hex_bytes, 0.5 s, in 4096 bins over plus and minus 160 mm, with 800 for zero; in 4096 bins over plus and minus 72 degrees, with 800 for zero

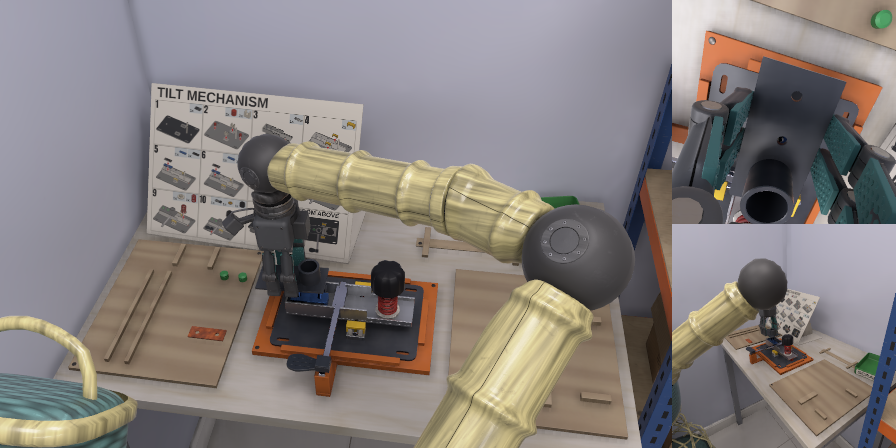R -118 870 861, 4 100 -1, 17 0 99, 58. Camera 967, -3 66 75, 100 4 0

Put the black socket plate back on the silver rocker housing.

5E8819894803846801929
